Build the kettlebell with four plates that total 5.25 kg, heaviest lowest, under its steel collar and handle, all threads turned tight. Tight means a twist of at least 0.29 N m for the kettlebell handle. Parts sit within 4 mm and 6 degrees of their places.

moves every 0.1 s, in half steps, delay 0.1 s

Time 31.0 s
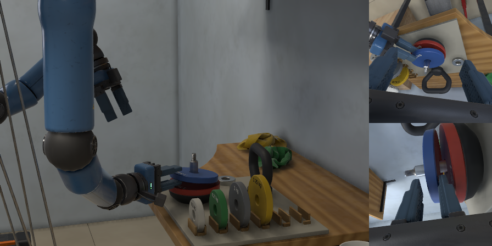C512 R495621636570503572497600498026e447572530 L456586660542590484529503596094e378572623

R491492461491506509500
R507490457483508515500
R525486460480508522500
R535482463478510526500
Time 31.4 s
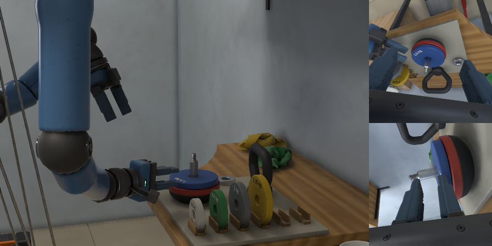C512 R494619628572516567489599489025e447570520 L456586659542590485529503596094e378572623

R538480467476512526500
R540482469476512526500
R540484471478512528500
R540486475478512530500
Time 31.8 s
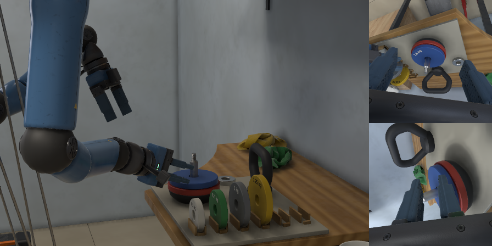C512 R504614620571545554464590473025e440568514 L456586659542590484529503596094e378572623

R540486477478512530500
R540486477478512530500
R541488479480512532500
R543488481480510532500
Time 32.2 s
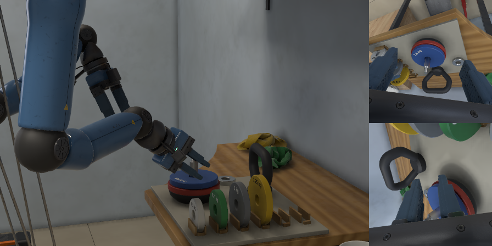C512 R512611615564565541445576465025e437569519 L456586659542590485529503596094e378572623

R543488479480510532500
R543488479482512531500
R543490481482512531500
R545490481482512531500
